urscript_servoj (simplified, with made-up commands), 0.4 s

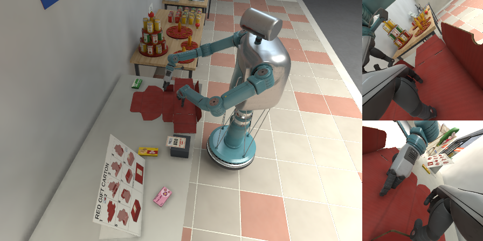R joints 65 14 -52 56 75 -58 -53, 625 -61 862, 17 4 -98, 28 96 9, 27, tips 17 18 106, 16 76 108, 6 43 74. L joints 69 23 -86 77 77 -42 -20, 515 17 797, 1 0 -100, -34 94 0, 47, tips 13 -5 125, 15 -92 126, 7 -43 73. Torso joints 300. Base. Camera 555 1197 1912, -3 -66 -75, -100 0 4
right: servoj([1.1285, 0.2527, -0.9089, 0.9843, 1.3042, -1.0134, -0.9293])
right: rq_move(185)
right: set_thumb([0.017, 0.018, 0.106])
right: set_index([0.016, 0.076, 0.108])
right: set_middle([0.006, 0.043, 0.074])
left: servoj([1.2033, 0.3936, -1.4949, 1.3473, 1.3508, -0.7353, -0.3526])
left: rq_move(130)
left: set_thumb([0.013, -0.005, 0.125])
left: set_index([0.015, -0.092, 0.126])
left: set_middle([0.007, -0.043, 0.073])
set_torso([0.300])
set_base([0.000, 0.000, 0.0000])

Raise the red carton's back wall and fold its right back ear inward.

right: servoj([1.0750, 0.3804, -0.8133, 1.0622, 1.4601, -1.0607, -1.2910])
right: rq_move(182)
right: set_thumb([0.016, 0.018, 0.106])
right: set_index([0.016, 0.077, 0.108])
right: set_middle([0.006, 0.044, 0.074])
left: servoj([1.1684, 0.3966, -1.5007, 1.3208, 1.3608, -0.7071, -0.3900])
left: rq_move(117)
left: set_thumb([0.015, -0.002, 0.125])
left: set_index([0.015, -0.093, 0.126])
set_torso([0.299])
